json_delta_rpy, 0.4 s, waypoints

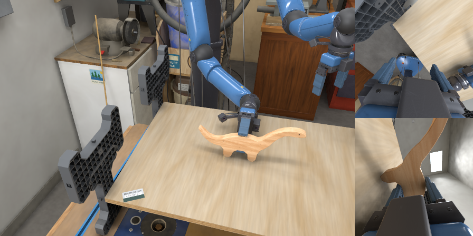R 643 -334 1072, 72 -70 0, 0 0 100, 58. L 637 15 1165, 0 0 -100, 0 -100 0, 94. Camera 1202 -828 1677, -73 36 -58, 45 89 -2

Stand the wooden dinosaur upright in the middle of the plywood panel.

{"right": {"position": {"x": 0.1, "y": -0.2, "z": -1.4}, "rotation": {"roll": 0.4, "pitch": -0.1, "yaw": 0.0}, "grip": 0.81}, "left": {"position": {"x": 0.3, "y": -0.5, "z": -0.1}}}
